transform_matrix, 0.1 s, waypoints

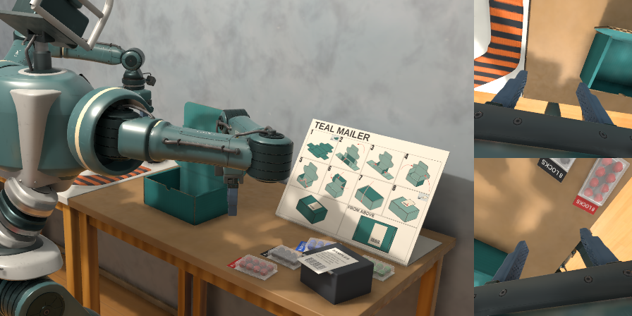R 365 -267 122, 1 0 -100, -73 -68 0, 80. L 464 216 202, 1 0 -100, -4 -100 0, 76. Base. Camera -687 -1159 684, 73 61 -31, 65 -76 4
right matrix: 0.684 -0.730 0.007 0.365 -0.730 -0.684 -0.001 -0.267 0.006 -0.004 -1.000 0.122; gripper: 0.080
left matrix: 0.999 -0.037 0.006 0.464 -0.037 -0.999 -0.005 0.216 0.006 0.004 -1.000 0.202; gripper: 0.076
base: 0.000 0.000 0.000

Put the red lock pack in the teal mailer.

right matrix: 0.467 -0.884 -0.001 0.349 -0.884 -0.467 -0.002 -0.294 0.002 0.002 -1.000 0.112; gripper: 0.081
left matrix: 0.999 -0.037 0.006 0.464 -0.037 -0.999 -0.004 0.216 0.006 0.004 -1.000 0.202
